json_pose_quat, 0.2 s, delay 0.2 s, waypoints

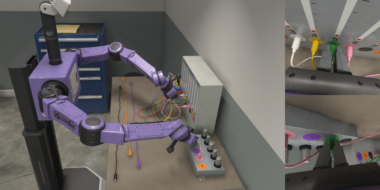R 708 -317 915, 54 46 -70, -65 76 0, 12. L 722 -3 945, 70 0 -71, 0 -100 0, 12. Base. Camera 382 -1207 1684, 8 87 -50, 100 -8 2
{"right": {"position": [0.708, -0.317, 0.915], "rotation": [0.362, -0.317, 0.867, 0.132], "gripper": 0.012}, "left": {"position": [0.722, -0.003, 0.945], "rotation": [0.002, 0.925, 0.001, 0.381], "gripper": 0.012}, "base": [0.000, 0.000, 0.000]}

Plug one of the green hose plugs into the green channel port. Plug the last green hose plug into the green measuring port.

{"right": {"position": [0.704, -0.319, 0.899], "rotation": [0.351, -0.322, 0.869, 0.134], "gripper": 0.000}, "left": {"position": [0.733, 0.003, 0.949], "rotation": [-0.001, 0.920, 0.004, 0.392], "gripper": 0.000}}
